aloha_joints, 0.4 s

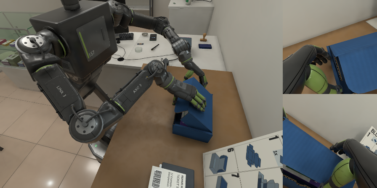R joints 63 22 -75 104 19 -79 68, 542 2 133, 26 4 -97, 95 16 26, 96, tips 15 -14 122, 21 104 125, 4 106 126, -13 107 122, -28 104 103. L joints 55 50 -68 108 40 -58 83, 533 160 87, 7 -42 -90, -97 -23 3, 70, tips 17 -3 124, 21 -89 125, 4 -88 125, -13 -89 122, -28 -90 109. Torso joints 423. Base. Camera 570 -425 609, -36 59 -72, 88 47 -6
[0.955, 0.878, -1.178, 1.877, 0.697, -1.004, 1.441, 0.73, 0.017, -0.003, 0.124, 0.021, -0.089, 0.125, 0.004, -0.088, 0.125, -0.013, -0.089, 0.122, -0.028, -0.090, 0.109, 1.108, 0.376, -1.310, 1.816, 0.330, -1.380, 1.194, 1.00, 0.015, -0.014, 0.122, 0.021, 0.104, 0.125, 0.004, 0.106, 0.126, -0.013, 0.107, 0.122, -0.028, 0.104, 0.103, 0.423, 0.000, 0.000, 0.000]

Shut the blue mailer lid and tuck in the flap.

[0.934, 0.867, -1.190, 1.873, 0.656, -0.997, 1.460, 0.69, 0.015, -0.007, 0.125, 0.021, -0.087, 0.126, 0.004, -0.088, 0.125, -0.013, -0.088, 0.122, -0.028, -0.090, 0.109, 1.081, 0.361, -1.325, 1.738, 0.239, -1.286, 1.207, 1.00, 0.015, -0.012, 0.123, 0.021, 0.106, 0.125, 0.004, 0.106, 0.125, -0.013, 0.107, 0.122, -0.028, 0.105, 0.102, 0.423, 0.000, 0.000, 0.000]
